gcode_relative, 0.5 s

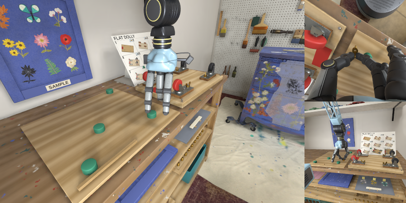R 559 -147 74, 1 0 -100, -24 97 0, 0, tips 0 -13 175, 30 99 175, 0 9 178, -30 99 174. Base. Camera 357 304 321, 42 -77 -48, -89 -46 -4

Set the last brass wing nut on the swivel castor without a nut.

G91 G1 X20.0 Y-36.2 Z69.1 A1.1 B0.3 C-43.9 S0.0
M100 (thumb) 0.0 6.5 -2.6
M100 (index) 0.0 -3.7 1.0
M100 (middle) 0.0 -8.6 -4.2
M100 (ring) 0.0 -4.5 1.5
